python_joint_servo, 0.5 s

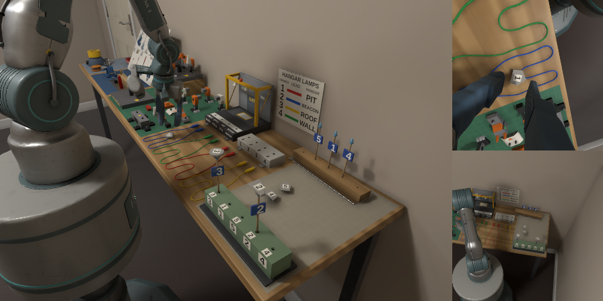R joints -41 24 134 27 24 -53, 286 285 891, -12 14 -98, -93 34 16, 37. Torso joints 187. Base. Camera 260 -640 1313, 22 83 -52, 96 -27 -2
arm.servo_j([-0.719, 0.416, 2.343, 0.474, 0.416, -0.930])
arm.gripper.move(0.037)
torso.move(0.187)
base.move(0.000, 0.000, 0.000)

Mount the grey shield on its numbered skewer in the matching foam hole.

arm.servo_j([-0.744, 0.451, 2.328, 0.530, 0.391, -0.962])
